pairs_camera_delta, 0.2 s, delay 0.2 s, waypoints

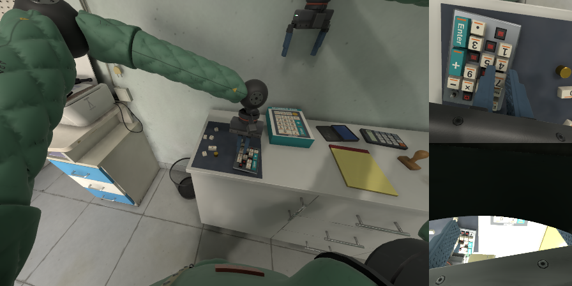R 327 -349 550, 0 71 70, 99 -8 8, 110. L 106 24 556, -6 84 55, -95 -21 22, 15. Camera 465, 0 -71 -70

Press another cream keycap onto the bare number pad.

R: position x=+0 y=+0 z=+1 rotation rx=+0.0 ry=+0.0 rz=+0.0 | L: position x=+0 y=+7 z=+7 grip=-5
